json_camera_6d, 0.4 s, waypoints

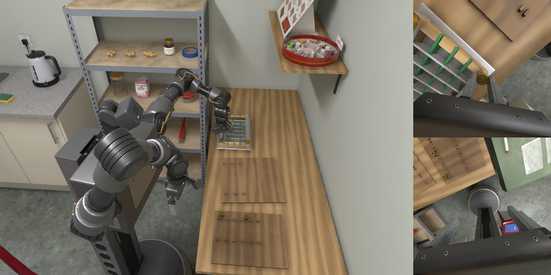R -104 236 1153, 1 75 66, -25 64 -73, 110. L 87 11 1816, 1 75 66, -90 29 -32, 25. Base. Camera 1268, -1 -75 -66
{"right": {"position": [-0.104, 0.236, 1.153], "rotation": [0.967, 0.162, -0.195, -0.254, 0.639, -0.726], "gripper": 0.110}, "left": {"position": [0.087, 0.011, 1.816], "rotation": [0.426, 0.597, -0.680, -0.905, 0.286, -0.315], "gripper": 0.025}, "base": [0.000, 0.000, 0.000]}

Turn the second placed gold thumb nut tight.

{"right": {"position": [-0.104, 0.237, 1.153], "rotation": [0.967, 0.162, -0.195, -0.254, 0.639, -0.726], "gripper": 0.110}, "left": {"position": [0.086, 0.011, 1.815], "rotation": [0.411, 0.602, -0.685, -0.912, 0.276, -0.304], "gripper": 0.036}, "base": [0.000, 0.000, 0.000]}
